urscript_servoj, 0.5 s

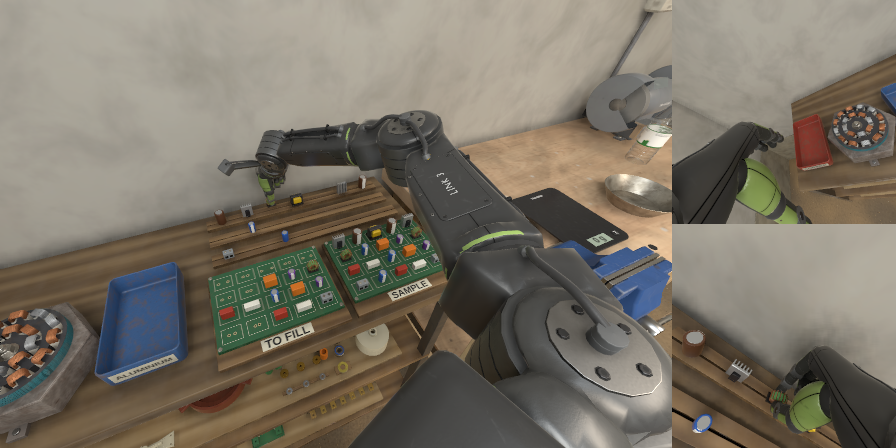R joints 91 38 -112 60 70 -46 55, 677 -340 42, 0 0 -100, 95 -32 0, 2, tips 15 33 124, 17 56 125, 7 43 71, -10 40 64, -21 39 57. L joints -10 118 27 104 104 -63 28, 462 371 329, 0 0 -100, -100 0 0, 96, tips 15 12 123, 21 -106 124, 4 -106 125, -13 -107 122, -28 -104 102. Torso joints 432. Base. Head -42 43. Camera 86 -54 544, 54 -48 -69, -66 -75 0
servoj([1.5890, 0.6620, -1.9553, 1.0493, 1.2269, -0.8030, 0.9685]) # right
rq_move(251) # right
set_thumb([0.015, 0.033, 0.124]) # right
set_index([0.017, 0.056, 0.125]) # right
set_middle([0.007, 0.043, 0.071]) # right
set_ring([-0.010, 0.040, 0.064]) # right
set_little([-0.021, 0.039, 0.057]) # right
servoj([-0.1752, 2.0636, 0.4722, 1.8180, 1.8198, -1.1077, 0.4944]) # left
rq_move(0) # left
set_thumb([0.015, 0.012, 0.123]) # left
set_index([0.021, -0.106, 0.124]) # left
set_middle([0.004, -0.106, 0.125]) # left
set_ring([-0.013, -0.107, 0.122]) # left
set_little([-0.028, -0.104, 0.102]) # left
set_torso([0.432])
set_base([0.000, 0.000, 0.0000])
set_head([-0.7248, 0.7556])

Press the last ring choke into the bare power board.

servoj([1.6914, 0.7210, -1.9935, 1.4538, 1.0460, -0.9784, 1.3172]) # right
rq_move(255) # right
set_thumb([0.017, 0.047, 0.120]) # right
set_index([0.019, 0.042, 0.120]) # right
set_middle([0.007, 0.044, 0.066]) # right
set_ring([-0.009, 0.040, 0.059]) # right
set_little([-0.021, 0.040, 0.054]) # right
servoj([-0.1750, 2.0629, 0.4641, 1.8230, 1.8161, -1.0994, 0.4973]) # left
set_torso([0.435])
set_base([0.000, 0.000, 0.0001])
